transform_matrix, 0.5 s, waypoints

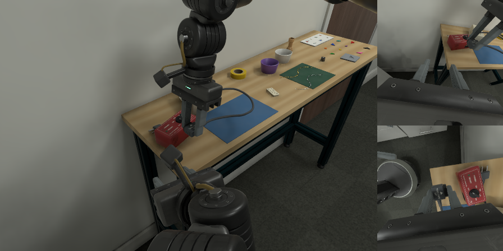R 457 -443 110, 11 14 -98, 76 -64 -1, 33. L 481 -293 100, 46 -73 -51, -84 -53 0, 50. Camera 392 20 496, 12 -76 -63, -99 -12 -4
right matrix: 0.636 0.764 0.107 0.457 0.752 -0.645 0.136 -0.443 0.173 -0.006 -0.985 0.110; gripper: 0.033
left matrix: 0.269 -0.845 0.463 0.481 -0.430 -0.535 -0.727 -0.293 0.862 -0.004 -0.507 0.100; gripper: 0.050

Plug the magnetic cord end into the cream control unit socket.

right matrix: 0.810 0.573 0.127 0.496 0.563 -0.819 0.107 -0.347 0.166 -0.015 -0.986 0.108; gripper: 0.020
left matrix: 0.273 -0.841 0.467 0.481 -0.420 -0.541 -0.728 -0.294 0.866 0.003 -0.501 0.099
